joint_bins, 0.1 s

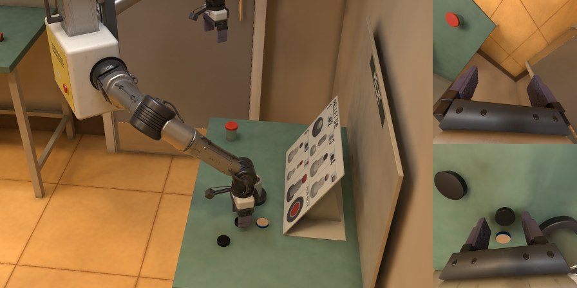R joints 18 110 -61 93 112 -50 -5, 256 -706 885, 0 0 -100, 25 97 0, 61. L joints 112 5 -87 81 111 -98 78, 486 -72 1184, 0 0 -100, 0 100 0, 94. Torso joints 303. Camera -431 -1849 2168, 37 71 -60, 89 -46 1

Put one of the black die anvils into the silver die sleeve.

127 126 127 128 127 130 129 58 128 128 128 128 128 128 128 255 128
